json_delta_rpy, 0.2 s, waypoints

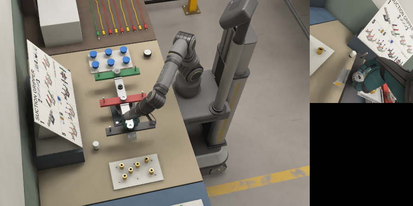R 418 280 941, -1 1 -100, 97 -26 -1, 23, tips 13 22 104, 20 58 105, 6 58 105. Base. Camera 602 1211 2491, -17 -54 -82, -97 23 5

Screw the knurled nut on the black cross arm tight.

{"arm": {"position": {"x": 1.0, "y": -0.7, "z": -0.1}, "rotation": {"roll": -0.5, "pitch": -0.6, "yaw": -32.5}, "grip": 0.10, "thumb": {"thumb_x": 0.5, "thumb_y": 9.5, "thumb_z": -2.2}, "index": {"index_x": -1.1, "index_y": -7.1, "index_z": -1.5}, "middle": {"middle_x": -0.1, "middle_y": -3.5, "middle_z": -1.3}}, "base": {"forward": -0.1, "left": -0.8, "turn_left": 0.0}}
